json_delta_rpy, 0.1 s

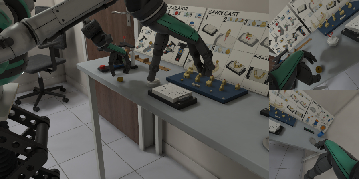R 496 -385 227, 1 0 -100, 100 0 1, 96, tips 15 -12 123, 21 106 124, 4 106 125, -13 107 122, -28 104 102. L 472 181 44, -1 -1 -100, -94 -34 1, 44, tips 15 -18 125, 24 -77 126, 6 -76 125, -10 -40 66, -21 -39 60. Base. Camera 276 -902 428, 21 89 -39, 97 -25 -5

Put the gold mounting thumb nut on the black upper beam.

{"left": {"position": {"x": -0.1, "y": 0.5, "z": -3.3}}}
